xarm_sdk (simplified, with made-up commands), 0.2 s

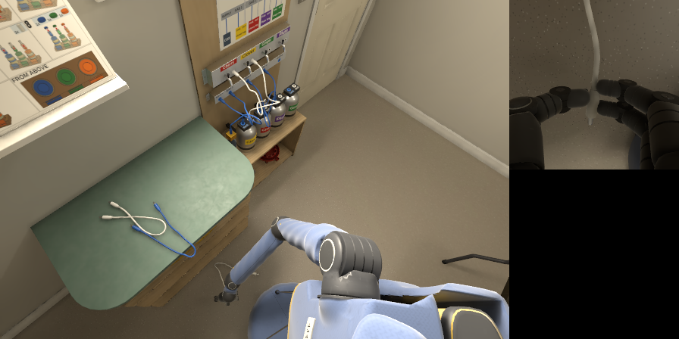R 441 -121 134, 10 4 -99, -95 -28 -11, 7, tips 0 -16 158, 15 12 160, -15 14 160. Base. Camera 344 -83 1950, 3 -48 -88, -99 -14 5
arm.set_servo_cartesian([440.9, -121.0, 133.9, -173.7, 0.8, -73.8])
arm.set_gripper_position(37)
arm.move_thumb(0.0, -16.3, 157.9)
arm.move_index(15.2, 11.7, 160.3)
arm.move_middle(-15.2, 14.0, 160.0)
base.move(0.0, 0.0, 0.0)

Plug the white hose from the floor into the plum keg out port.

arm.set_servo_cartesian([428.5, -153.5, 188.1, -167.7, 3.6, -82.6])
arm.set_gripper_position(0)
arm.move_thumb(0.0, 0.6, 147.8)
arm.move_index(15.2, -2.9, 152.0)
arm.move_middle(-15.2, -1.6, 151.8)
base.move(0.1, -0.1, 0.0)
